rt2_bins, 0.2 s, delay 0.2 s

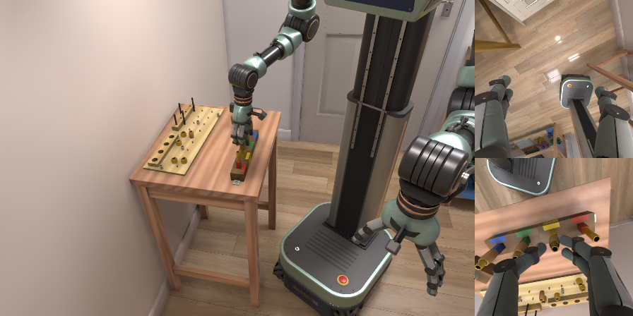R 287 -285 109, 5 -3 -100, 94 32 4, 21, tips 0 -20 146, 12 17 147, -12 20 148. L 524 335 269, 0 0 -100, 0 -100 0, 126, tips 0 75 145, 12 -74 147, -12 -74 147. Base. Camera 972 410 850, -52 -56 -65, -69 72 -6

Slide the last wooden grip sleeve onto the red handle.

0 132 96 130 129 130 134 207 128 128 128 128 128 128 128 128 128 128 128 128 128 128 128 0 128 128 128 128 128 128 128 128 128 128 128 128
